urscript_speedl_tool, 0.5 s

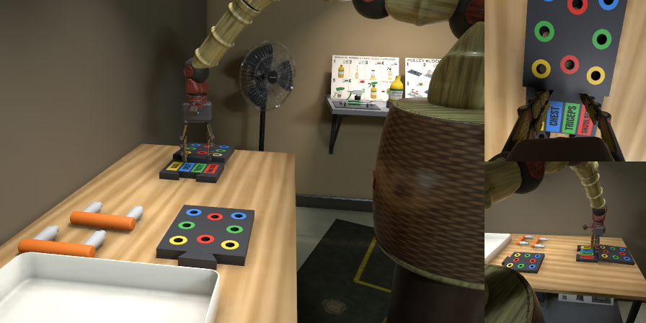R -138 399 1287, 0 100 1, 100 0 3, 70. Base. Camera 444, 1 31 95, 100 -3 0

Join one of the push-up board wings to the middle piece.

speedl(in_tool([-0.001, 0.000, 0.008, 0.01, -0.02, 0.00]), a=5)
rq_move(95)
set_base([0.000, 0.000, 0.000])
